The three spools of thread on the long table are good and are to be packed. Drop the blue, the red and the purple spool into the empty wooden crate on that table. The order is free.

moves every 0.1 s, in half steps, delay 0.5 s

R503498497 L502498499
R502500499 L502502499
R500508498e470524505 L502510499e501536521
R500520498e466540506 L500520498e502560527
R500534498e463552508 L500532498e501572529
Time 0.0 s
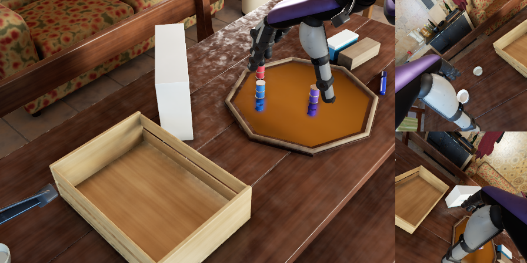C542 R544659463501600500428500569168t526482716i537682718m507683719r478684713l451681680e669655424 L406663338500600500573500431168t526519716i537318718m507317719r478316713l451319680e398633204

R502540500e463556508 L500538500e501574529
R502544499e465562508 L502546499e501580529
R500550500e468564507 L504552499e501582529
R500554498e470564507 L504554499498500500500e502580527
R502548499499500498500e468558507 L502546500e502572527
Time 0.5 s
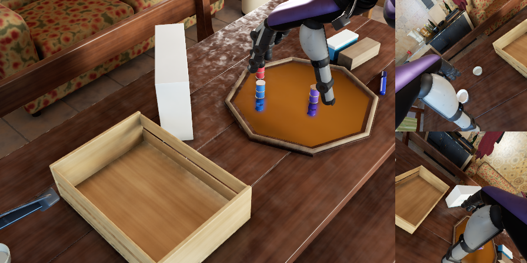C542 R544661463500600500428500569168t526481716i537682718m507683719r478684713l451681680e668658425 L406665337500600500573500431168t526519716i537318718m507317719r478316713l451319680e398639205

R502536499e467550509 L502536499e502560525
R502530499e467546509 L502532499e501554523
R500538498e470550507 L500538498e501560523
R500536500e471550508 L500538500e499558520
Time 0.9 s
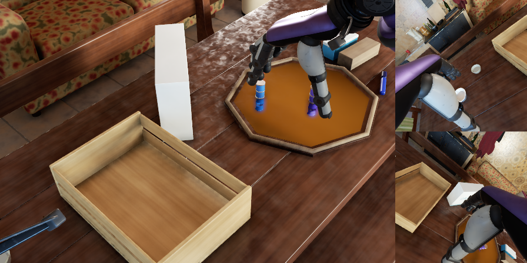C542 R544671463500600500428500569168t526481716i537682718m507683719r478684713l451681680e666670425 L406676338500600500573500431168t526519716i537318718m507317719r478316713l451319680e397655208

R500538498e471552508 L502540499e499560520
R502536499e471552508 L505536497e499560522
R502540499e473554508 L504540499e499562522
R502544499e471558508 L502544500e499566522
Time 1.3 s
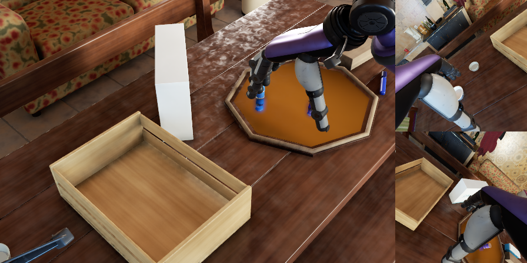C542 R544681463501600500428501569168t526481716i537682718m507683719r478684713l451681680e665681426 L406685338500600500573500431168t526519716i537318718m507317719r478316713l451319680e397667211

R500542498e471556508 L502542500e501564523
R500536498e471550508 L500536498e499558520
R502536499e473550508 L500536498e499558520
R502540499e473554508 L502540499e499562520
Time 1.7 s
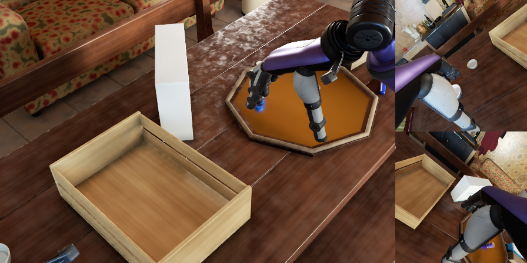C542 R544690463501600500428500569168t526481716i537682718m507683719r478684713l451681680e663691427 L405694338500600500573500431168t526519716i537318718m507317719r478316713l451319680e396679213

R502540499e473552508 L502540499e499560522
R502538499e473552510 L502538499e499562522
R503538497e473554510 L502538499e499564522
R500542498e473558510 L502542499e500568525
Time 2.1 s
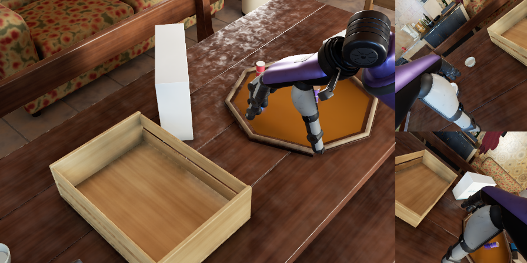C542 R544699463501600500428501569168t526481716i537682718m507683719r478684713l451681680e662701428 L405703338500600500573500431168t526519716i537318718m507317719r478316713l451319680e395691216

R500542500e471558510 L502542499e500568525
R502538499e471556510 L502538499e500564525
R503532497e471552510 L502532499e500562525
R502528499e471548510 L502528499e502558527
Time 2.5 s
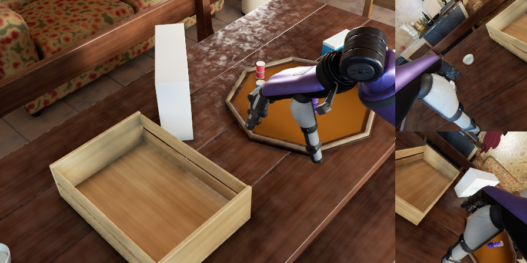C542 R544708463501600500428501569168t526481716i537682718m507683719r478684713l451681680e661711429 L405712338500600500573500431168t526519716i537318718m507317719r478316713l451319680e394703219

R502520499500500500500e469542511 L502518499e502550527
Re471530508 L502508499e503536523
L504498499
R503494497
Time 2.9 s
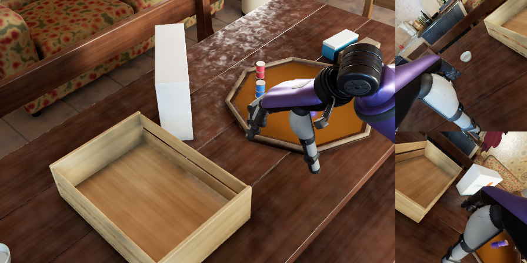C542 R544717463501600500428500569168t526481716i537682718m507683719r478684713l451681680e659722431 L405721338500600500573500431168t526519716i537318718m507317719r478316713l451319680e394717222

hold
hold
hold
R506498510t500505501i500495501m500495500r500495500l500497502e496500501
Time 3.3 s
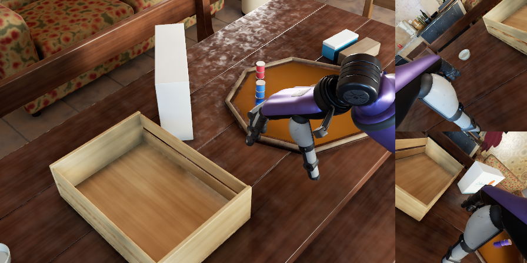C542 R544722463500600500428500569168t526481716i537682718m507683719r478684713l451681680e657730432 L406726338500600500573500431168t526519716i537318718m507317719r478316713l451319680e394726227

R513496522t500511501i500488501m500488500r500488500l500491505e508492500
R520500538t500512501i500486500m500488500r500488500e521486499
R523502549t500513500i500489500m500488500r500488500l501493504e521490497
R527500560501506502500t500512500i500488500m500488500r500488500l501491504
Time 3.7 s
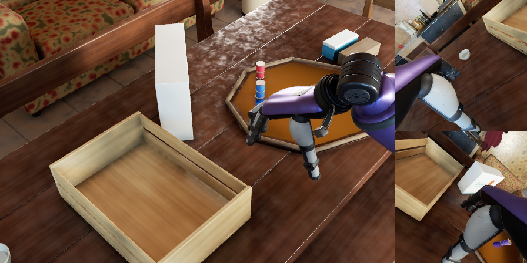C542 R544722463501600500428500569168t526481716i537682718m507683719r478684713l451681680e657730432 L406725338500600500573500431168t526519716i537318718m507317719r478316713l451319680e394726227

R531498569501510502500t500512500i500488500m500488500r500488500l501490504
R534500574501514502500t500513500i500489500m500488500r500488500l500489504
R533502576503514503500t500512500i500488500m500488500r500488500l500488503
R534500574504516501500t500511500i500488500m500488500r500488500l499488500
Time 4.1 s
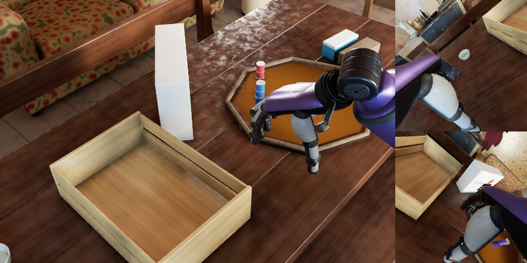C542 R546721467502600500428501569152t527492718i537669720m507672719r478673713l451673684e660727432 L406725337500600500573500431168t526519716i537318718m507317719r478316713l451319680e394726227

R534498574504518501500t500510500i500488500m500488500r500488500
R534500574506520501500t500510500i500488500m500488500r500488500l499497498
R534502574506520499500t500510500i500488500m500488500r500488500l499492499
R534500574506522499500t500509500i500488500m500488500r500488500l500488500
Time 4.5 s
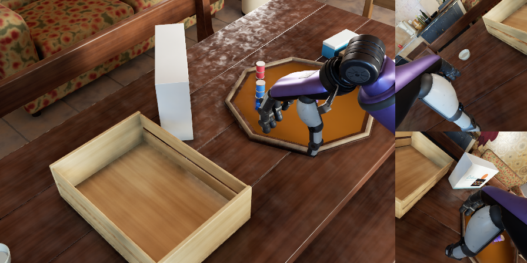C542 R552722482501600498432502573120t526509718i537654719m507656719r478657713l453657691e664725432 L406725338500600500573500431168t526519716i537318718m507317719r478316713l451319680e394726227

R534498574506522499500t500509500i500489500m500488500r500488500l500489500
R534498574506520501500t500510500i500495500m500495500r500495500
R534500574506520501500t500509500i500497500m500495500r500496500l500495500e478494507
R531502575506520499500t500505499i500495499m500497499l500496500e476492507
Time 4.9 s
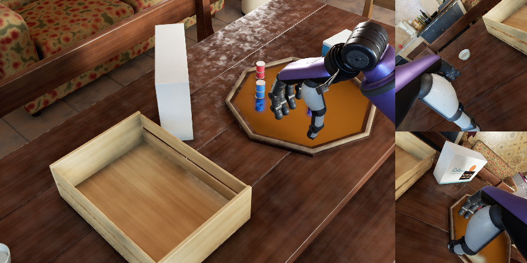C542 R559722498500600498441502581090t527523718i537638720m507640719r478640713l452645691e664724432 L406725338500600500573500431168t526519716i537318718m507317719r478316713l451319680e394726227

R531500575506520499500t500501500i500499500m500498500
R534500574506520499500t500504500i500498500m500499500
R534502572508518500500t501514498i500494499m500497499
R534504574508516500500t499500500i500501500m499500500 L500498498500500500500
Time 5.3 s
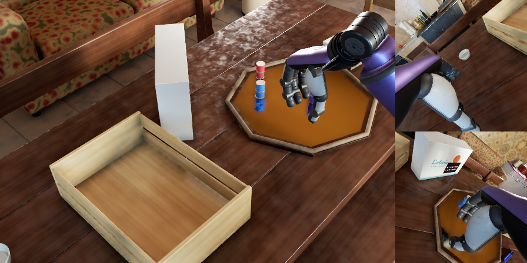C542 R567722514500600497454502589064t527535718i537624719m507626719r478626713l452632691e662722433 L406725338500600500573500431168t526519716i537318718m507317719r478316713l451319680e394726227

R532506573508516500500t499495501m500501501
R532508573508512500500i500505501 L502498499
R532510571509510498500
R530514565
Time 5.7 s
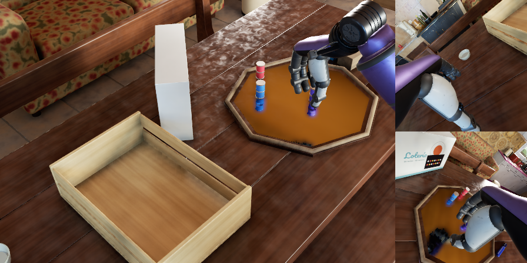C542 R573722530500600496466504594056t527540717i537622719m507623719r478624713l452628691e658718434 L406725338500600500573500431168t526519716i537318718m507317719r478316713l451319680e394726227

R524518555
R519520540
R513522524
R506514510
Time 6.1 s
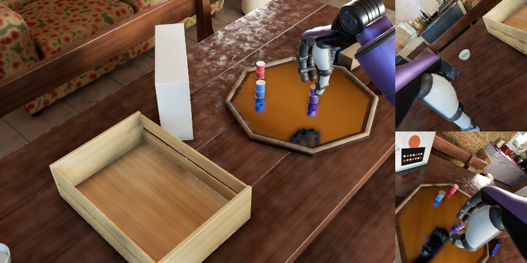C542 R580724547500600496476504597056t526541718i537622719m507623720r478624713l452628691e652715435 L406725337500600500573500431168t526519716i537318718m507317719r478316713l451319680e394726227

hold
hold
hold
hold
